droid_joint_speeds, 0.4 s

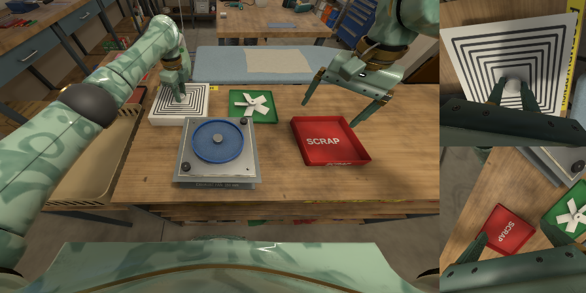R joints 111 60 -87 115 144 -124 140, 439 -278 186, -1 0 -100, 65 76 0, 110. L joints 85 8 -56 42 99 -124 -41, 653 159 63, -1 0 -100, 94 -34 -1, 33. Torso joints 286. Base. Camera 158 0 448, 55 0 -84, 0 -100 0

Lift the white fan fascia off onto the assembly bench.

[0.00, 0.00, 0.00, 0.00, 0.00, 0.00, 0.00, 0.00, -0.03, 0.00, 0.00, -0.01, -0.04, 0.04, -0.03, 0.79, 0.000, 0.000, 0.000, 0.000]
